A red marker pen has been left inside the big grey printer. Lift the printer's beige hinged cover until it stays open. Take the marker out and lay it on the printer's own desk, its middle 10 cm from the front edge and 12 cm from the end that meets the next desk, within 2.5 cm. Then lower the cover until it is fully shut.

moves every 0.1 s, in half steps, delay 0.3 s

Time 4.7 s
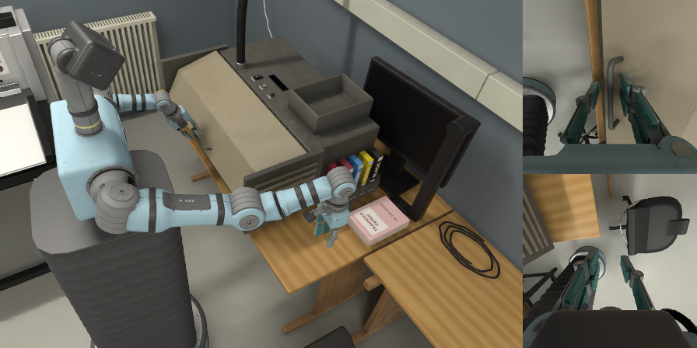C547 R559750421501600501537501407036e501706409 L446803584542588523577452543034e368738547

L500500500
hold
R500500500498500500500 L500500500500500500466
hold
hold
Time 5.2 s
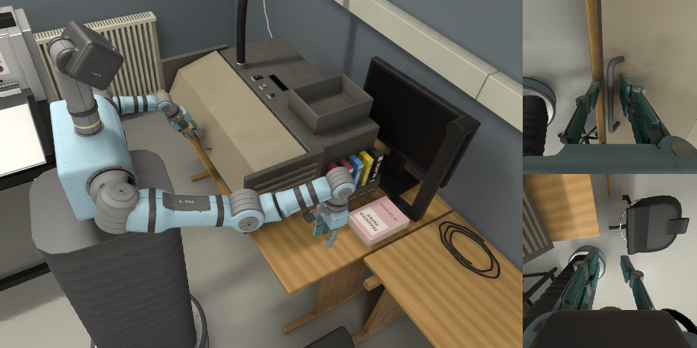C547 R558750421500600501537501407036e501707408 L446804585542588523577452543034e370740546

L498500500
hold
R498498498 L496494498498500502500
L494486497498500504500
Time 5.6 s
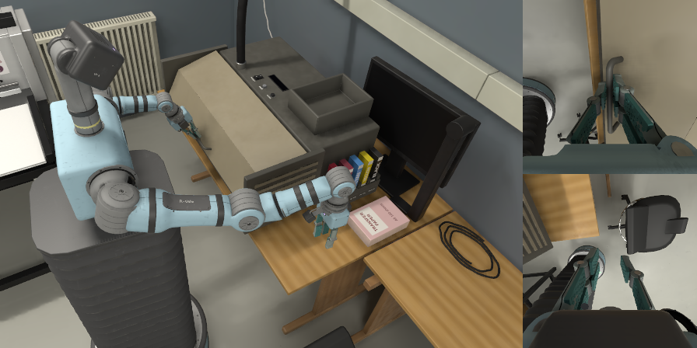C547 R558750421500600500537500407036e501707409 L447804585542588524577452543009e370740546

L488468495497500506500
L483450492495500508500
L479432490493500511500
L479418490493502513500
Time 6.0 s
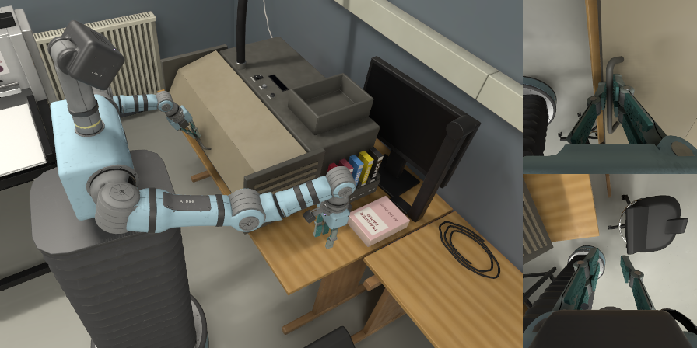C547 R559750421501600500537500407036e501707409 L446803585540589523577454543009e369739546

L481410492493500513500
R500500500 L487404495495500513500
L490402497495500513500
L496402500495500510500
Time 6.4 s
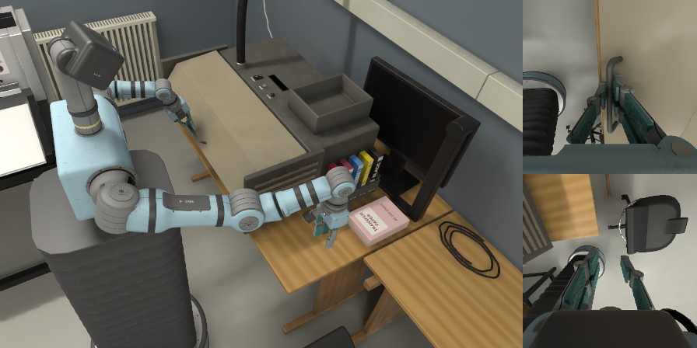C547 R558750421500600500537500407036e501707409 L442790582533593518581463546009e366727555

L502402504497500508500
L507402507499500506500e521390512
L513400509e528386503
L519404512502500500500e531382495
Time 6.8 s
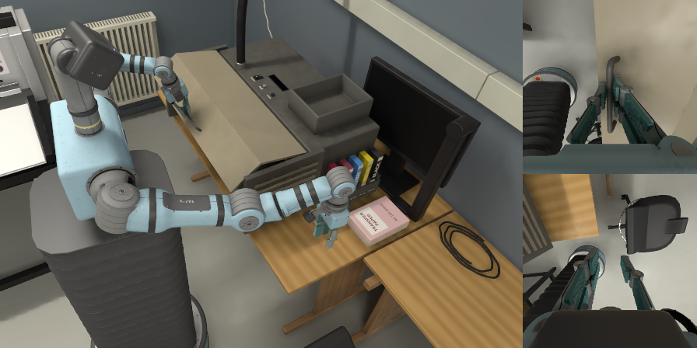C547 R559750421500600500537500407036e501707409 L440769581524596512584473547009e368702564

L524404517
L528406519504500496500
L536406522507500495500
L540410524507500493500
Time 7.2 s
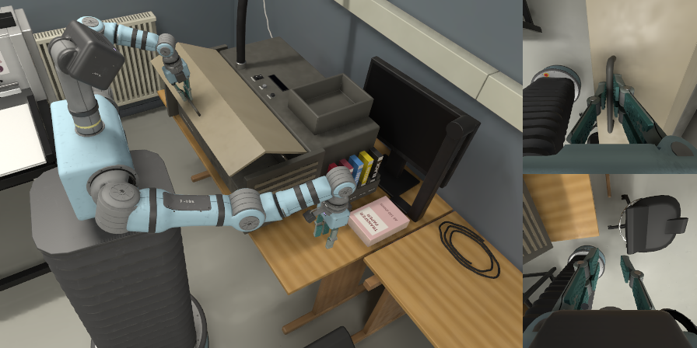C547 R559750421500600500537500407036e501707409 L442750582520597510585477548009e373679565

L545412529507498491500
L551416532509498489500
L557420534509498487500
L560424537511498487500
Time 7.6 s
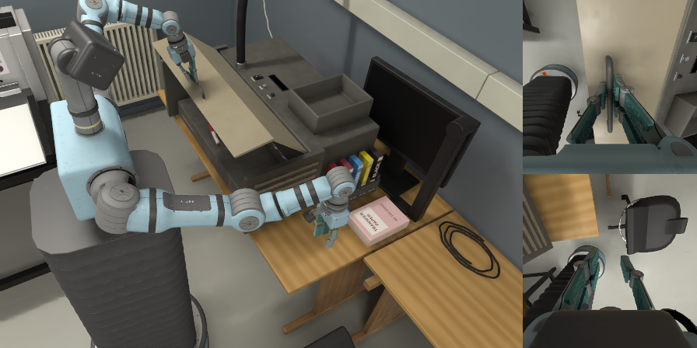C547 R559750421501600500537500407036e501707409 L449731586522597511585475547009e382659560

L564430541512498485500
L568436541512498485500
L566444541512498485500
L558456536511496487500
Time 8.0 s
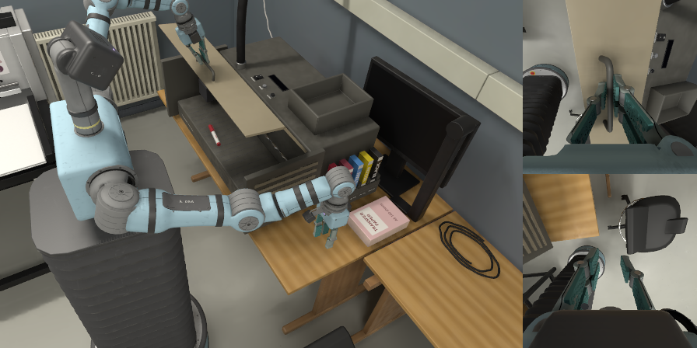C547 R558750421501600500537500407036e501707409 L460715592529595514583468546009e393648553

L545468529509498489500
L530478521507498491500
L517488514
hold
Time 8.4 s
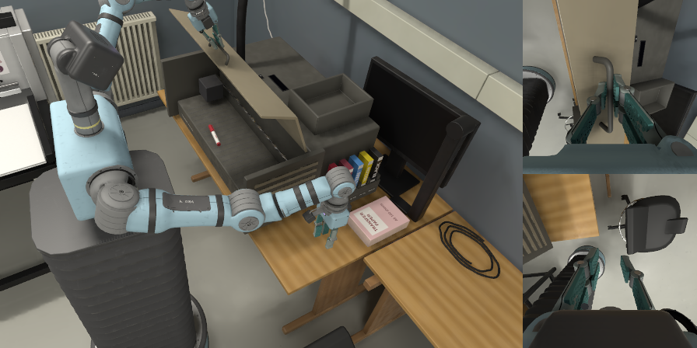C547 R558750420501600500537500407036e501707409 L473704599537591520580459544009e405646550

hold
hold
L500498502500498498521
hold
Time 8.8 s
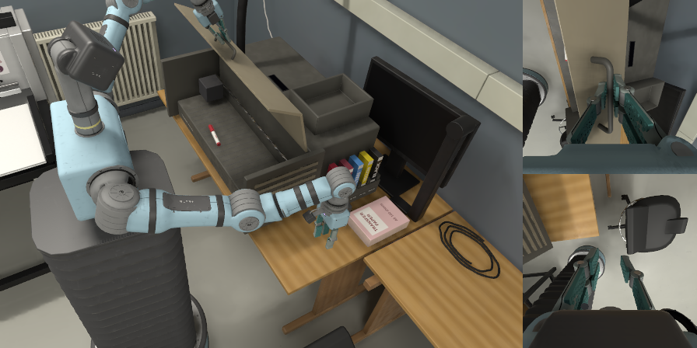C547 R559750420500600500537500407036e501707409 L477701602540589522578455543009e409646549

hold
hold
L498498500
L494492497
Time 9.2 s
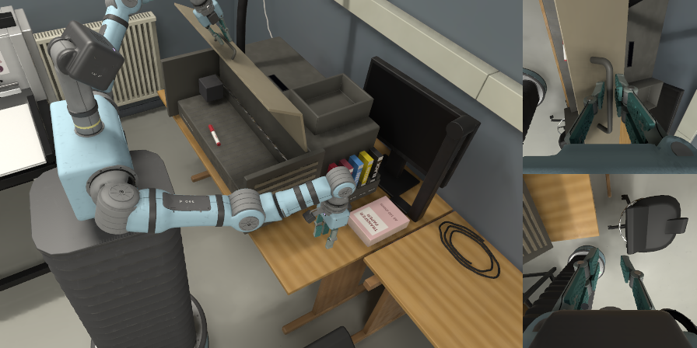C547 R558750421500600500537500407036e501707409 L477701602540589522578454543025e409646549

L487482495502500498500
L475466491504500496500
L459458486504500496500
L434468481501498506500
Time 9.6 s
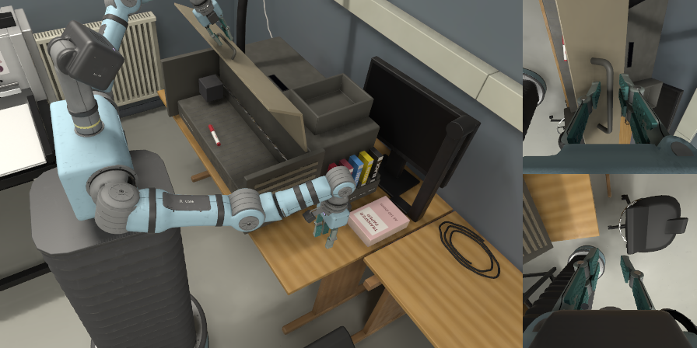C547 R559750421500600500537500407036e501707409 L477700602540589522577454543030e408646549

L414488479498496518500
L410518480497494528500
L415542483497494532500
L431552489497496530500
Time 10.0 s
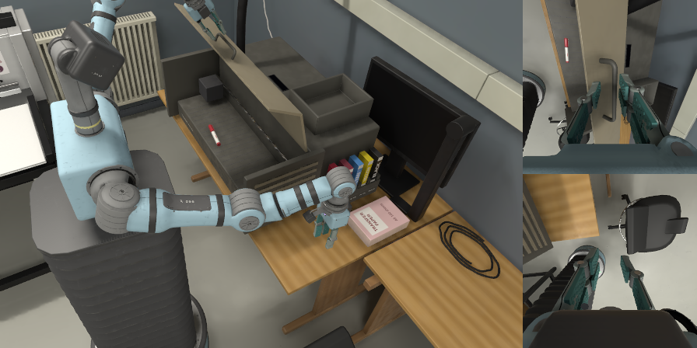C547 R559750421500600500537500407036e501707409 L468694599541588525577452542030e397642548

L447548492495496526500
L464536494496496520500
L478522496499498514500
L488510497
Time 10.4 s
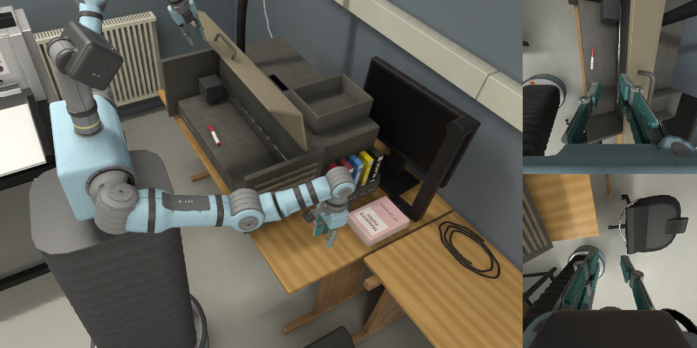C547 R558750420500600500537500407036e501707409 L452700596524594525582466545030e387644550

hold
hold
hold
hold
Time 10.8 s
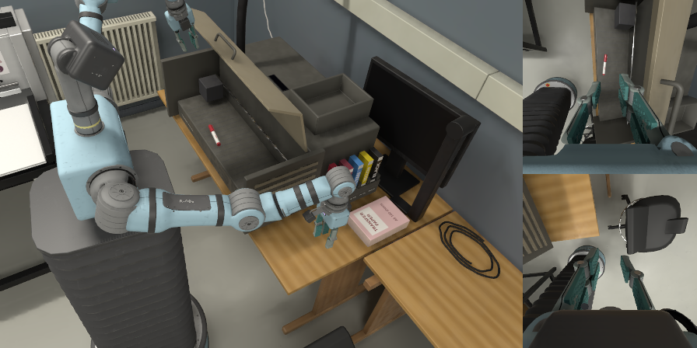C547 R558750421500600500537500407036e501707409 L446705596515596524585475547030e386645551

R500504500 L500506500
R500514500e500512500 L500514500e502512498
R500524500e500522500 L500522498e502524498
R500532500e500534500 L500532498e502536498
R500536500e500540500 L500538500e502540498
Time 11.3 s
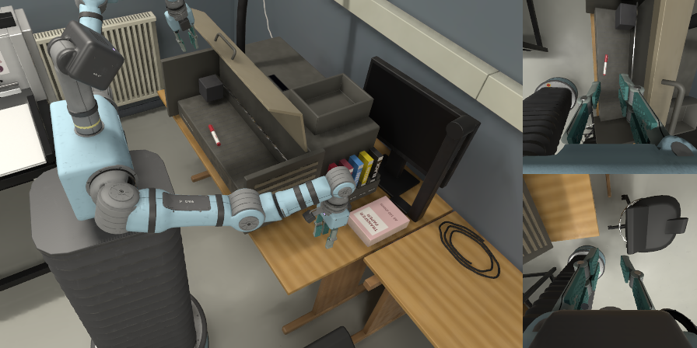C547 R558750421500600500537500407036e501707409 L446705595515596524585475547030e386646551

R500548500e500546500 L500548500e500546502
R500554500e500548498 L498552500e500548502
R500552500e500548498 L498552500e500548502
R498546500e500546498 L500546500e502546500
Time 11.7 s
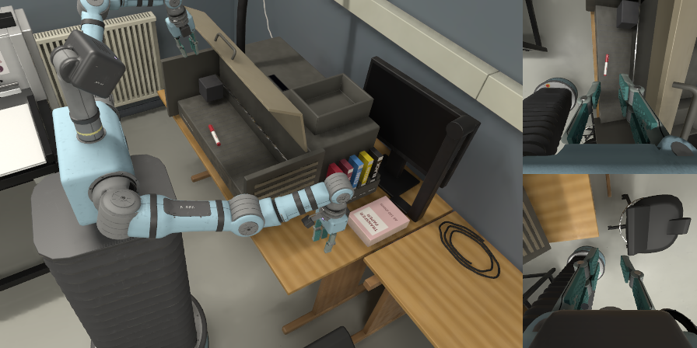C547 R558757421500600500537500407036e501714409 L446712595514596524585476547030e386652551

R500536500e500540500 L500538500e502540498
R500540498e500540500 L500538498e502540498
R500542498e500542500 L498542498e500542500
R498542500e500540500 L498542500e500542500
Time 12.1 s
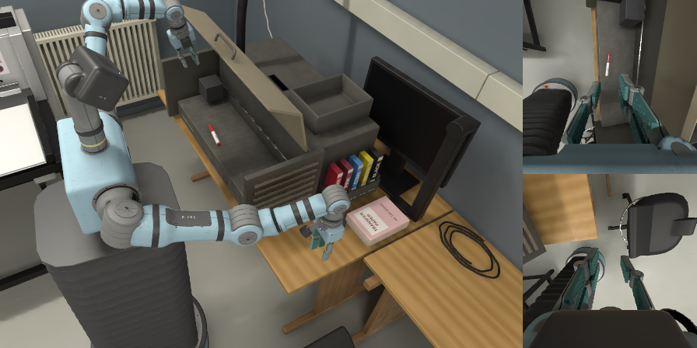C547 R558768421500600500537500407036e501726409 L446724595514596524585476547030e386664552

R500540500e500540500 L500540500e502540500
R500536500e500538500 L500536500e502538498
R500536500e500538500 L500538500e502540498
R500538500e500540500 L500540500e502542498
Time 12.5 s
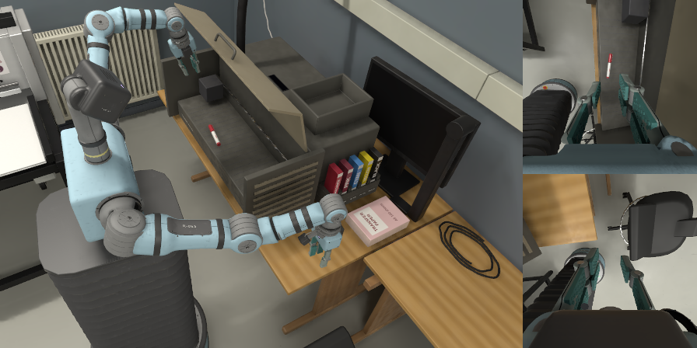C547 R558776421500600500537500407036e501733409 L446732595514596524585476547030e386671552

R500542500e500542500 L500542500e502542498
R500542500e500542500 L498540500e500542500
R498544500e500542500 L498542500e500542500
R498542500e500542500 L500542500e502540500
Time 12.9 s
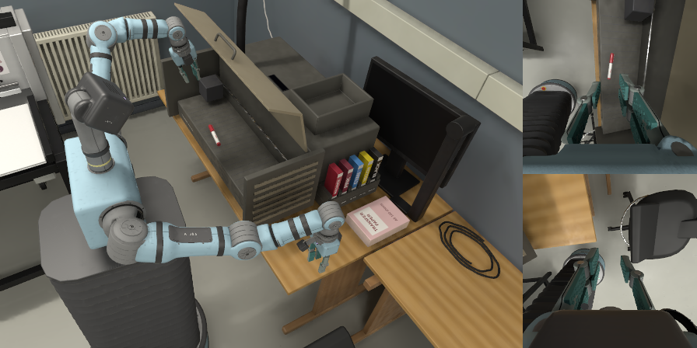C547 R559785421501600500537500407036e501743409 L446741595514596524585475547030e386681552

R500536500e500536500 L500536500e502538498
R500538498e502538500 L500538498e502540498
R500542498e500542498 L500542498e500544500
R500542500e500542500 L500542500e502542500
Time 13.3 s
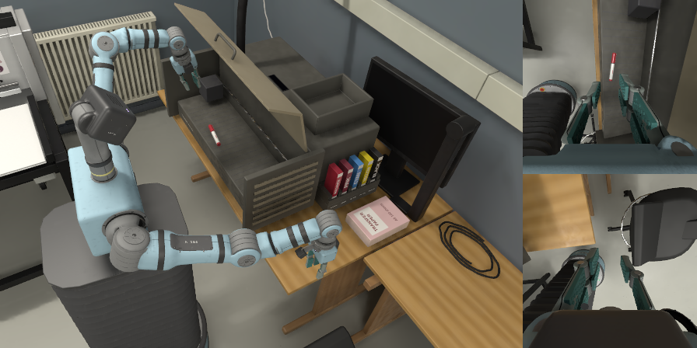C547 R558793421500600500537500407036e501750409 L446749595514596524585476547030e386688552

R500540500e500540500 L498540500e502540500
R500542500e500540500 L498542500e500542500
R498542500e500540500 L500542500e502542500
R498540500e500540500 L500540500e502540498
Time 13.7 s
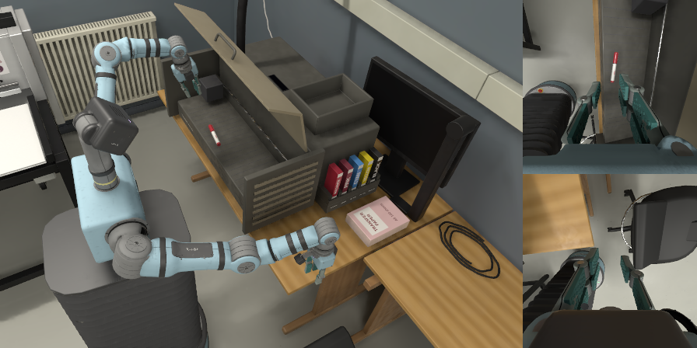C547 R559803421500600500537500407036e501760409 L446758595514596524585475547030e386698552

R500536500e500538500 L500534500e502538498
R500530500e502534500 L500528498e503536494
R500520500e502524500 L500520498e502526496
R500510500e502512500 L498510500e502514498
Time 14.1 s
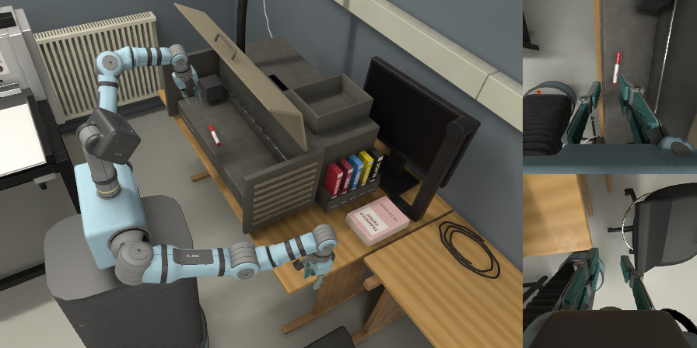C547 R558810421500600500537500407036e501767409 L446765595514596524585476547030e386705552

hold
hold
hold
hold
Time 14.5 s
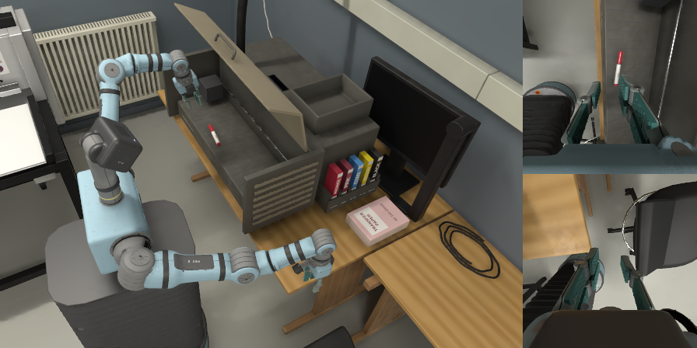C547 R559814421500600500537500407036e501772409 L446770595514596524585476547030e386710551

L506510501500500500497
L512522501498502500500
L522540502496506502500
L534558506494508499500
L544578507492510499500
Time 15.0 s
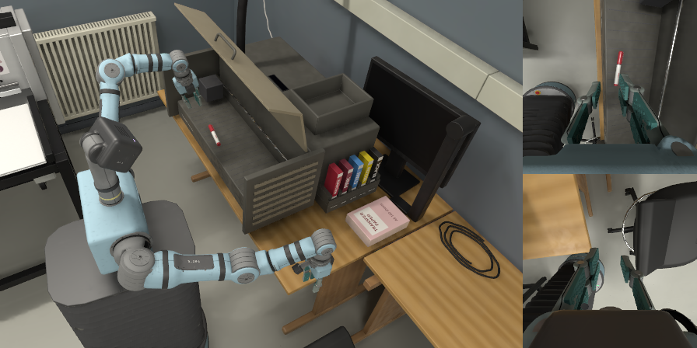C547 R558814421501600500537500407036e501772409 L447770595514596524585476547030e387710551

L550590505492512499500
L550596503492512497500
L548596501492512495500
R498500498 L540586498494512495500
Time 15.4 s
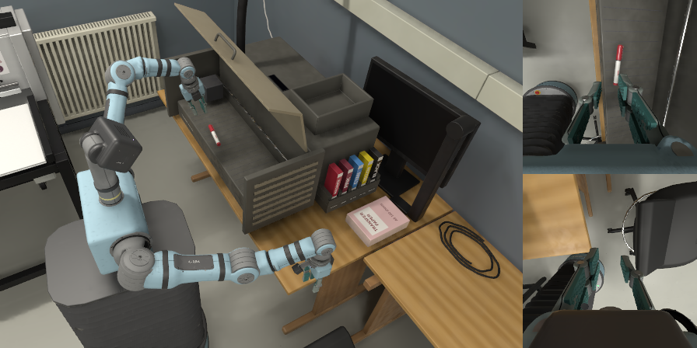C547 R558814421501600500537500407036e501772409 L453782596515597519587478544027e395713553

L532570499498510496500
L520550498498506496500
L512532499
L506512499
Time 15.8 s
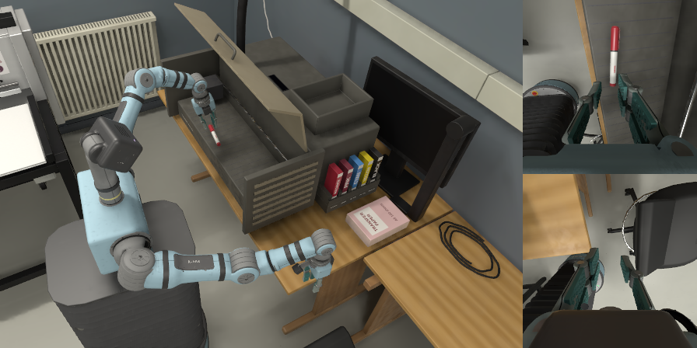C547 R559815421501600500537500407036e501772409 L463801596516598512591481538027e410720556

hold
R500500500 L500500500
hold
hold
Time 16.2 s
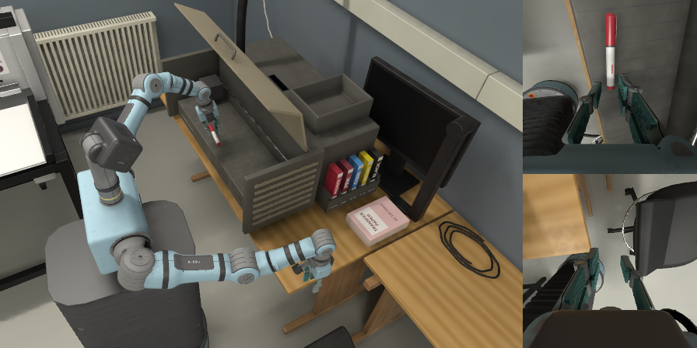C547 R558815421501600500537500407036e501772409 L466808596518598511591480535027e414724556

L502510500
L504522502
L508536505
L510546505
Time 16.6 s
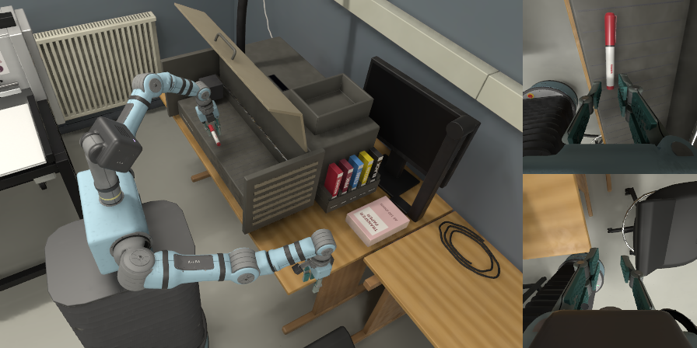C547 R558815421500600500537500407036e501772409 L466808596518598511591479535027e414724556

L509544507
L508534505
L504520502
L502512500
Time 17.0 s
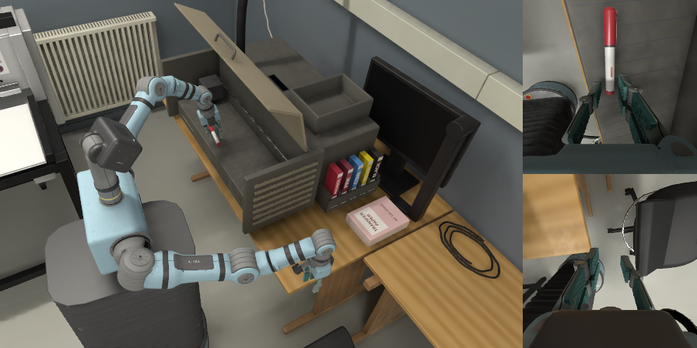C547 R558815421501600500537500407036e501772409 L467815597518598511591480536027e418728557

hold
hold
hold
L498500500500500500473
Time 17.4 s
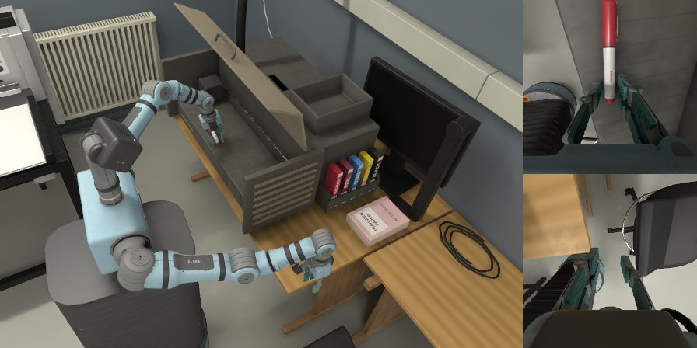C547 R558815421501600500537500407036e501772409 L468821598518598511591479535027e421732557

hold
hold
hold
hold
hold
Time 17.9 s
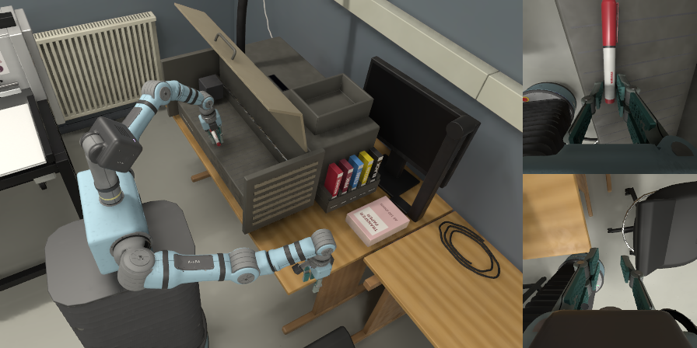C547 R558815421500600500537500407036e501772409 L468821598518598511591479535016e421732557

R500500502502500500500 L500494500
R502500504504500500500 L500484498
R505500509508498499500 L495468491496498498500
R508498515513498495500 L488448483492496497500
R510494523519496494500 L476438465484492496500
